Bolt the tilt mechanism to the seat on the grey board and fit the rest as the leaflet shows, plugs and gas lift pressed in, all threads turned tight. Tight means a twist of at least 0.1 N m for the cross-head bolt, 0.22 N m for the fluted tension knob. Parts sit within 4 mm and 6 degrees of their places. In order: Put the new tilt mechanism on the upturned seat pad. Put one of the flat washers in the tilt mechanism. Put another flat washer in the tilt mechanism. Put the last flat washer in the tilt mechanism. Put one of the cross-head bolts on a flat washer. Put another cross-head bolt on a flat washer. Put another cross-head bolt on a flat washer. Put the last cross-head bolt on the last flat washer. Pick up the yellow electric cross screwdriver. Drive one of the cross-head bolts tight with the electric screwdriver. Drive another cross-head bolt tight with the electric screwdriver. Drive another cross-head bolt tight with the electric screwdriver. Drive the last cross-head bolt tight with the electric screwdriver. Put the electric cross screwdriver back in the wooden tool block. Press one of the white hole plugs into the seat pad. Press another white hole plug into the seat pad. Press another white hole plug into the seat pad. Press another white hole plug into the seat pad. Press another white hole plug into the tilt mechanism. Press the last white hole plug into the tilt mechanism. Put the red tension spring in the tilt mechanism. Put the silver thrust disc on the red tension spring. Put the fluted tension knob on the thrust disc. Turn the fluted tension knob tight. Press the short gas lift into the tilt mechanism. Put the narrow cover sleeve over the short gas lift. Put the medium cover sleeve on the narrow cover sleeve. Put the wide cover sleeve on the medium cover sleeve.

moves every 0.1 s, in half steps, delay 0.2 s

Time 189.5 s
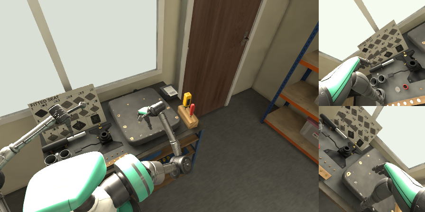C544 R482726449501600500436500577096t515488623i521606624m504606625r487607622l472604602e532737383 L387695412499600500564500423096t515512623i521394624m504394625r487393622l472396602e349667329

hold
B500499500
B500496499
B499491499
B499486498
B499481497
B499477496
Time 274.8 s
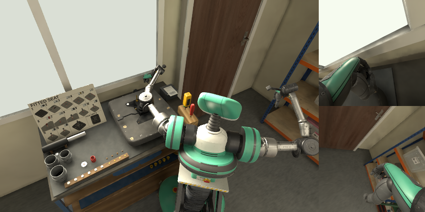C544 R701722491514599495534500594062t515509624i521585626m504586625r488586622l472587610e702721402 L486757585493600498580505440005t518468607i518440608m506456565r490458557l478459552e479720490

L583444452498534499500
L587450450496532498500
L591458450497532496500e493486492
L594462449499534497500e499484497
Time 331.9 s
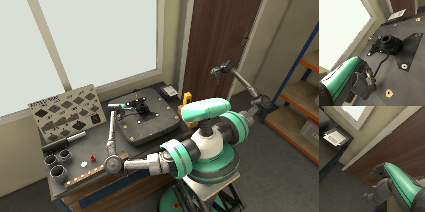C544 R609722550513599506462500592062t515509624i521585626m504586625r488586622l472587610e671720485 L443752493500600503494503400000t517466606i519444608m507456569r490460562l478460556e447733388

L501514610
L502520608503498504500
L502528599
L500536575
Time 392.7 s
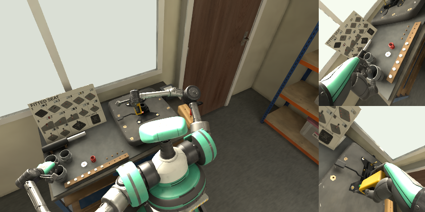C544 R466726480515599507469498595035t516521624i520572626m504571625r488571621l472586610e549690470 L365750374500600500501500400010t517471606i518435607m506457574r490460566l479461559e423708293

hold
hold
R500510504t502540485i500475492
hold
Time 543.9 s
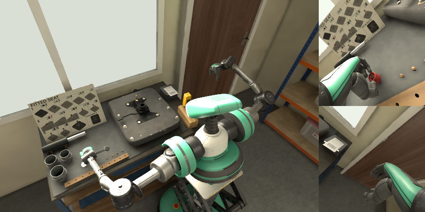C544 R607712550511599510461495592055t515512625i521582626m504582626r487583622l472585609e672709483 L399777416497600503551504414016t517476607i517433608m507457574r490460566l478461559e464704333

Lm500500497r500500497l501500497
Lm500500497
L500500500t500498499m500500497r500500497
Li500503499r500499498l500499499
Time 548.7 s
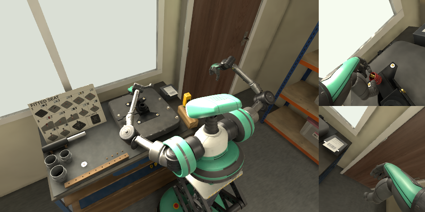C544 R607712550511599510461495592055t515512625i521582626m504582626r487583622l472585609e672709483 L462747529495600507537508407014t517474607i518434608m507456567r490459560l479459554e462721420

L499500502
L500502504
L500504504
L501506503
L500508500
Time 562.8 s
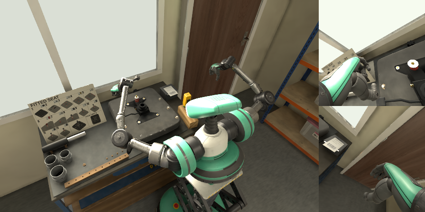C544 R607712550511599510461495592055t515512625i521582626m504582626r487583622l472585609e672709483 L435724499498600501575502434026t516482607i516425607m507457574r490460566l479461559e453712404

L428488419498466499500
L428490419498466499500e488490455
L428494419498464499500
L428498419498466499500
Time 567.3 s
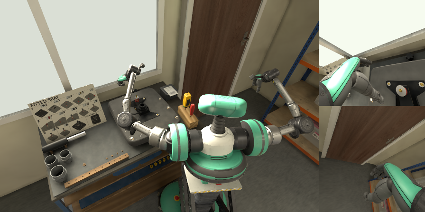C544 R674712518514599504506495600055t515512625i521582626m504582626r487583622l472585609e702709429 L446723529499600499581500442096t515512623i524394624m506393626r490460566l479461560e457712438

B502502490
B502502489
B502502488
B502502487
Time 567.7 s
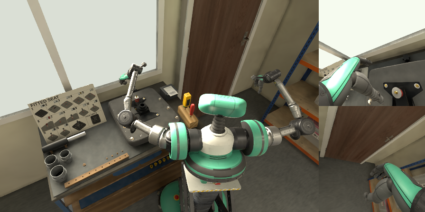C544 R677712516514599504509495599055t515512625i521582626m504582626r487583622l472585609e703709426 L449723534499600499579500439096t515512623i524394624m506393626r490460566l479461560e458712442

B502502486
B502503485
B503503484
B503503483
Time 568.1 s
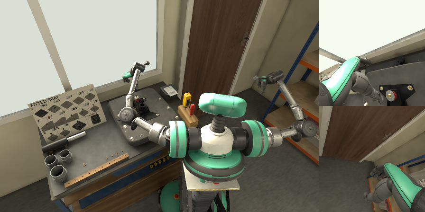C544 R681712512514599503514495599055t515512625i521582626m504582626r487583622l472585609e703709422 L455723540499600499577500436096t515512623i524394624m506393626r490460566l479461560e460712448

B503503483
B503503483
B503503483
B503503482
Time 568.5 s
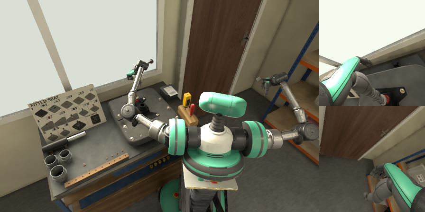C544 R686712508514599502519495598055t515512625i521582626m504582626r487583622l472585609e704709416 L461723547499600499573500432096t515512623i524394624m506393626r490460566l479461560e461712456

B503503482
B503503482
B502503483
B502503483
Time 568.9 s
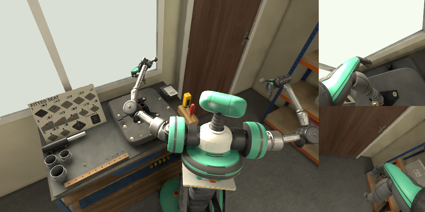C544 R691712503514599501524495597055t515512625i521582626m504582626r487583622l472585609e704709411 L469723554499600499570500428096t515512623i524394624m506393626r490460566l479461560e464712463

B503503484
B503503485
B502502485
B502502486
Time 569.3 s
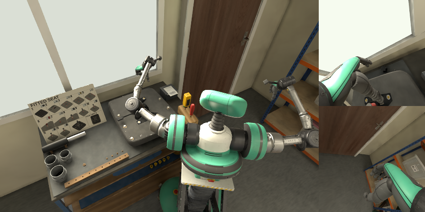C544 R695712499514599501529495596055t515512625i521582626m504582626r487583622l472585609e703709406 L476723560499600499566500425096t515512623i524394624m506393626r490460566l479461560e466712469

B502502487
B502502489
B502502490
B502502491
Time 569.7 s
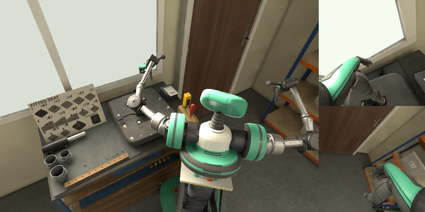C544 R699712494514599500533495594055t515512625i521582626m504582626r487583622l472585609e703709401 L482723566499600499563500422096t515512623i524394624m506393626r490460566l479461560e469712474

B501502492
B501501494
B501501495
hold
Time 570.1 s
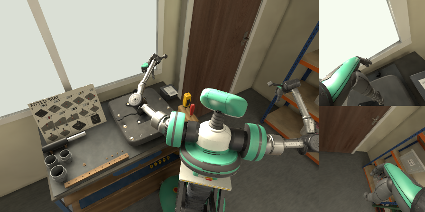C544 R701712492514599500535495594055t515512625i521582626m504582626r487583622l472585609e703709399 L485723568499600499561500421096t515512623i524394624m506393626r490460566l479461560e470712478

B500500499
hold
hold
hold
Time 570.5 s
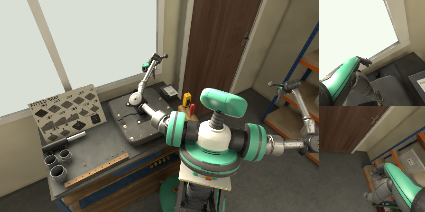C544 R701712492514599500535495594055t515512625i521582626m504582626r487583622l472585609e703709399 L486723569499600499561500421096t515512623i524394624m506393626r490460566l479461560e471712478

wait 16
R500502500 L500502500
R501516503e502520505 L501516503e509536512
R501536503497500501500e502542513 L501536503497500501500e517576523
R502550505e504558514 L501554503e520598529
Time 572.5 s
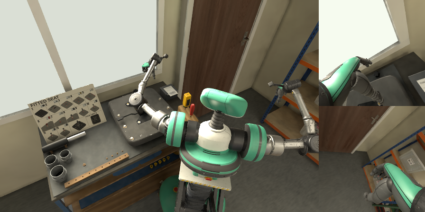C544 R701713492515599500535495594055t515512625i521582626m504582626r487583622l472585609e703710399 L486723569499600500561500421096t515512623i524394624m506393626r490460566l479461560e471715479

R503544504e503560511 L501548503e521598528
R499534497e504554509 L500532500e521586528
R498514492503500499500e502536505 L498512495503500499500e523564524
R499496493e501516503 L498496492e521538516
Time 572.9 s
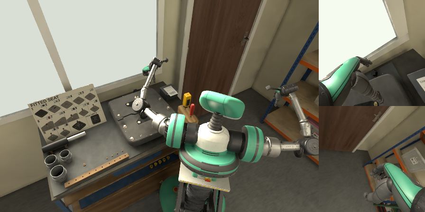C544 R701724493514599498535497594055t515512625i521582626m504582626r487583622l472585609e704722401 L486735569499600498561499421096t515512623i524394624m506393626r490460566l479461560e476735485

Re501500498
hold
hold
L501502503
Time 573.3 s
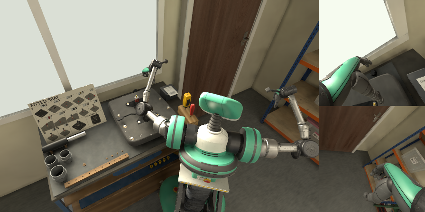C544 R701723492515599500535495594055t515512625i521582626m504582626r487583622l472585609e704724401 L486734568500600500561500421096t515512623i524394624m506393626r490460566l479461560e478740487

Le495494497
Le482480488
Le471466482
Le469462481
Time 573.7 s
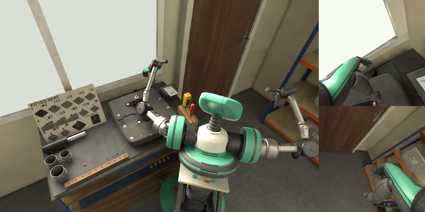C544 R701724492514599500535495594055t515512625i521582626m504582626r487583622l472585609e704724401 L486734569499600499561500421096t515512623i524394624m506393626r490460566l479461560e477738486

Le472464480
Le477464483
Le480462482
Le484464484
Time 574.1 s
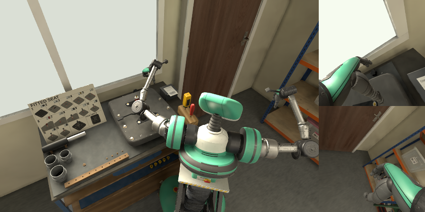C544 R701724492514599500535495594055t515512625i521582626m504582626r487583622l472585609e704724401 L486734569499600499561500421096t515512623i524394624m506393626r490460566l479461560e471730482

Re500504500 Le485466485
Le487468486
Le491470488
L500498500e492470489
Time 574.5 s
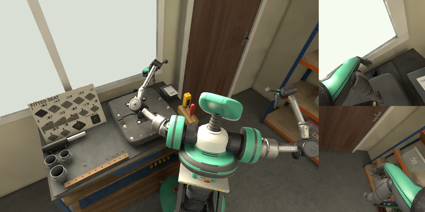C544 R701724492515599500535495594055t515512625i521582626m504582626r487583622l472585609e704724402 L486734568499600499561500421096t515512623i524394624m506393626r490460566l479461560e468722479

Le494470490
Le494470490
Le494468490
Le496476491
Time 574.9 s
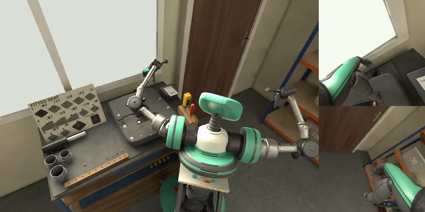C544 R701723492515599500535495594055t515512625i521582626m504582626r487583622l472585609e704725402 L486734569499600499561500421096t515512623i524394624m506393626r490460566l479461560e466716477

Re500498500
Re501506503 Le499490497
hold
hold
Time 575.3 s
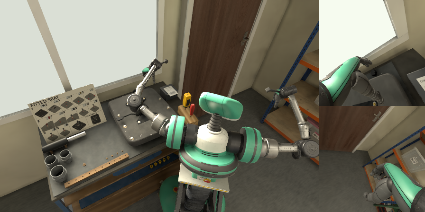C544 R701724492515599500535495594055t515512625i521582626m504582626r487583622l472585609e704725402 L486735568499600499561500421096t515512623i524394624m506393626r490460566l479461560e466712475

hold
L486492504500492500500t500496501i500506501m500503499
L472488510500482500500t500490501i500512501m500509499
L462492511500472500500t500486502i500515501m500511500
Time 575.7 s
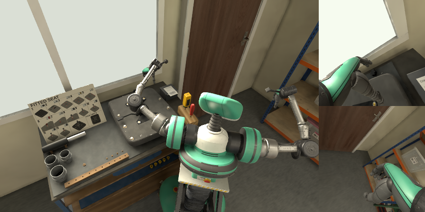C544 R701723492515599500535495594055t515512625i521582626m504582626r487583622l472585609e704725402 L486734569499600499561500421096t515512623i524395624m506394626r490460566l479461560e466711476

L459500512501468498500t500488501i500512500m500512500
L458510514500466500500i500511500m500512500
L460514515500464500500i500510500m500512500
L461520513500464500500t500498498i500505500m501511500
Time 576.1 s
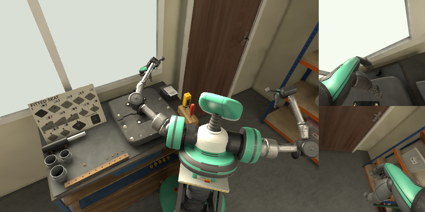C544 R701724492515599500535495594055t515512625i521582626m504582626r487583622l472585609e704725402 L477733572500600499578499438070t515496626i523413625m506409625r490460566l479461560e470711479

L464522512500466500500t500493499i500503500m501505500
L465526510500466500500t500491500m500504500
L466530509500464500500t500498500i500503500r500500499
L465536510500466500500t500499500i500501500
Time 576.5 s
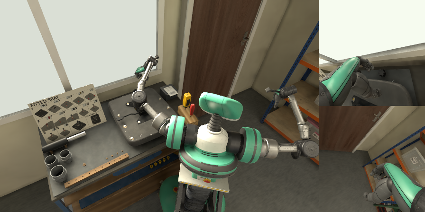C544 R701724492515599500535495594055t515512625i521582626m504582626r487583622l472585609e704725402 L470737574501600499591499458059t515492624i523419625m507418625r490460566l479461560e474711483

L463546514500470500500
L458564514500482500500t500494500i500502500m500502500l500500499e515512518
L458576514t500498500i500499500m501500500l501500500
L466568509500500500500t500498500i500501500m500501500
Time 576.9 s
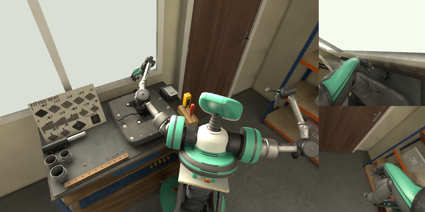C544 R701724492515599500535495594055t515512625i521582626m504582626r487583622l472585609e704725402 L462747577502600499598498480055t516490625i523420626m506420625r490460566l479461560e479713488

L478552506i500499500m500499500r500500501l500500501
L491526504
hold
L501498498
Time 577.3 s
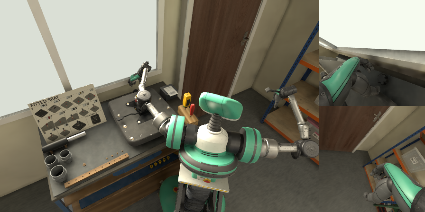C544 R701724492515599500535495594055t515512625i521582626m504582626r487583622l472585609e704725402 L455760579502600498598498481051t516487625i523421626m506420625r490460566l479461560e479717489

hold
L498502499500498500500
L497512501500492500500
L497524501499488502500
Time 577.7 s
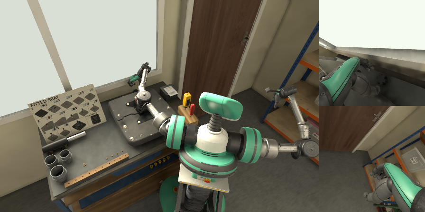C544 R701723492515599500535495594055t515512625i521582626m504582626r487583622l472585609e704725402 L455760579502600499598498481052t516487625i523420626m506420625r490460566l479461560e479717489

L499534502499490502500
L500540500
L498542499
L498540499t499497500i500503500m500503500
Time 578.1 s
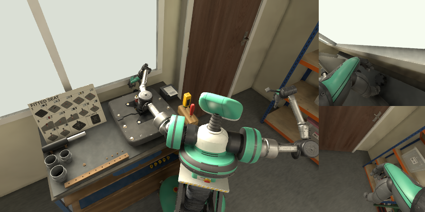C544 R701724492515599500535495594055t515512625i521582626m504582626r487583622l472585609e704725402 L455766579501600498599499488052t516487625i523420626m506420625r490460566l479461560e481720491

L500534500t499495500i500505500m500505500
L500528500i500505500m500505500
L501514498t500495500i500505500m500505500
L501504498t500496500i500505500m500505500
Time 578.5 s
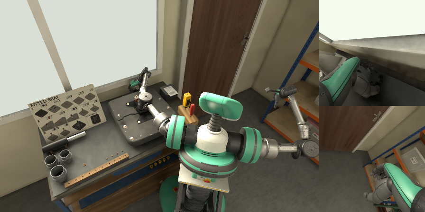C544 R701724492515599500535495594055t515512625i521582626m504582626r487583622l472585609e704725402 L455775579501600498599499488045t515484625i523424626m506423625r490460566l479461560e481723491

Lt500495500i500505500m500505500
Lt500500499i500500499m500505500
Lt501497499i500502499m500501499
Lt501491498i500504499m500502499r500500498l500500498
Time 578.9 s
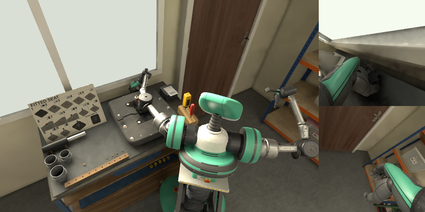C544 R701724492515599500535495594055t515512625i521582626m504582626r487583622l472585609e704725402 L455776579501600498599499488038t515481625i524428626m506428625r490460566l479461560e481724490

Lt501484497i499507499m500504498r500500497l501500497
Lt501484497i499508499m500506498
L500496500t501486498r500500497l501499497
L500480500m500507498r500500497
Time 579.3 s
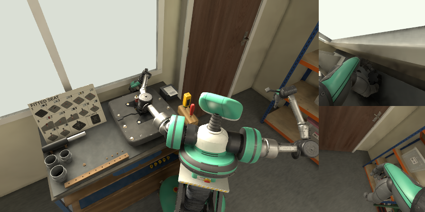C544 R701724492515599500535495594055t515512625i521582626m504582626r487583622l472585609e704725402 L455776579501600498599499488036t515479624i524428625m506429625r491460564l479461558e481724490

L500458500l500500498
L498430499r500500497l500500498
L499408497502502501500e499460497
L502400483500510500500t502486497r499500497l500499498
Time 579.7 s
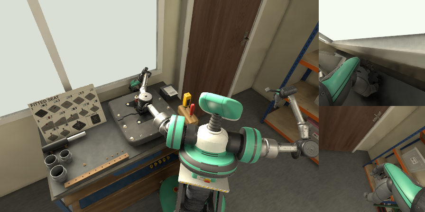C544 R701724492515599500535495594055t515512625i521582626m504582626r487583622l472585609e704725402 L455770579501600498599499488036t514479624i523429625m507429625r491460561l479460555e481721490

L505400466500518500500
L506408448500526500500r500499498l500499498
L508420431500532500500
L511434417500536500500
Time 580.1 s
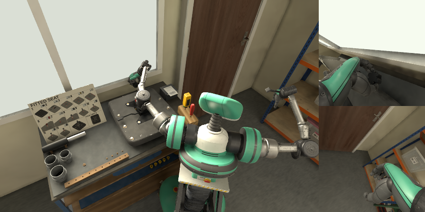C544 R701724492514599500535495594055t515512625i521582626m504582626r487583622l472585609e704725402 L456749574501600499598499478036t515479624i524429625m507429625r490460558l479459553e472713482

L513446409500536500500r499499499l500499499
L513458402500536500500
L513470398498536499500
L515486394498536499500r500498499
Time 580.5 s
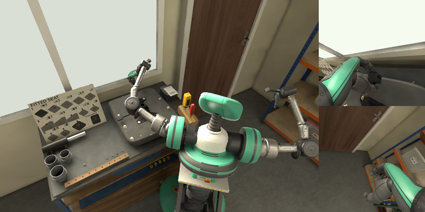C544 R701724492514599500535495594055t515512625i521582626m504582626r487583622l472585609e704725402 L458735557499600500589500454036t515479624i524429625m507429625r490459557l478458551e458717464

L515498399498532499500
L511508417498524499500
L509512441498514499500e489532449
Re500498496 L506510469498506499500e497520476
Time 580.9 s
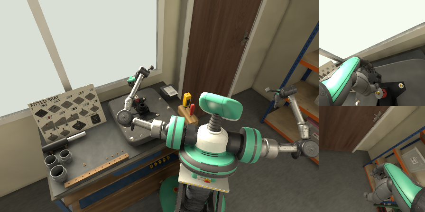C544 R701724492514599500535495594055t515512625i521582626m504582626r487583622l472585609e704725402 L461733535499600500575501434036t515479624i524429625m507429625r490457556l478458551e451725446

Le501508494
hold
hold
hold
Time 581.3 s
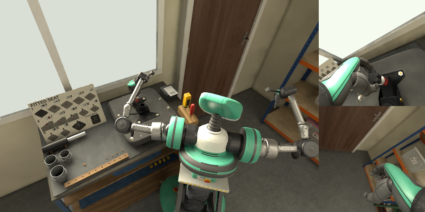C544 R701723492514599500535495594055t515512625i521582626m504582626r487583622l472585609e704724401 L462734529499600500572501431036t515479624i524429625m507429625r490457556l478458551e450728443

L500500500
L500502500
L500504500
L500506500
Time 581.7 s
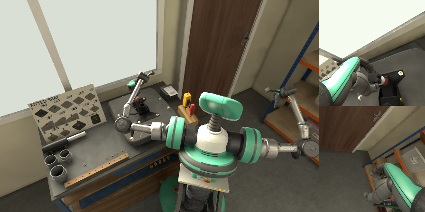C544 R701724492515599500535495594055t515512625i521582626m504582626r487583622l472585609e704724401 L462735529499600500572500431036t515479624i524429625m507429625r490457556l478458551e450728443

L500508500
L500510500
L500510500
L500510500
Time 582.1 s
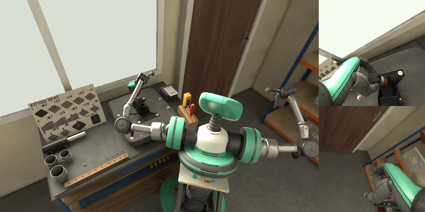C544 R701724492515599500535495594055t515512625i521582626m504582626r487583622l472585609e704724401 L462737529499600499572500431036t515479624i524429625m507429625r490457556l478458551e450728442

L500510500
L500510500
L501510498
L501506498
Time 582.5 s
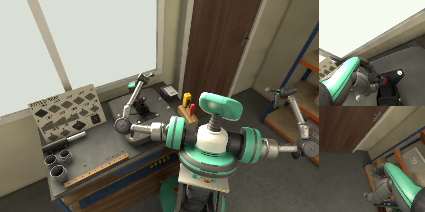C544 R701724492515599500535495594055t515512625i521582626m504582626r487583622l472585609e704724401 L462739529499600500572500431036t515479624i524429625m507429625r490457556l478458551e450729441

L500498500
hold
L500500500
hold
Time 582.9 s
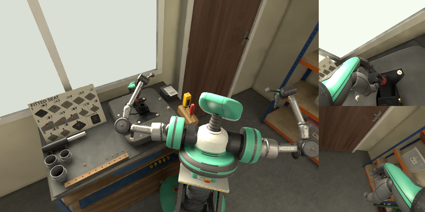C544 R701724492515599500535495594055t515512625i521582626m504582626r487583622l472585609e704724401 L462739529499600500572500431035t515479624i524429625m507429625r490457556l478458551e450729441

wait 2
L500500500500516500500
L500500500500534500500
L500500500500540500500
L500500500500538500500
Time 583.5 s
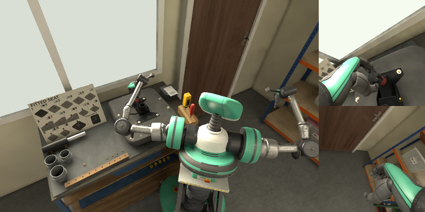C544 R701724492514599500535495594055t515512625i521582626m504582626r487583622l472585609e704724401 L462739529499600500563500423036t515479624i523429625m507429625r490457556l478458551e450730439

L500500500500538500500
L500500500500540500500
L501500498501540498500
L501500498501536498500t501490499i500506499m499505499
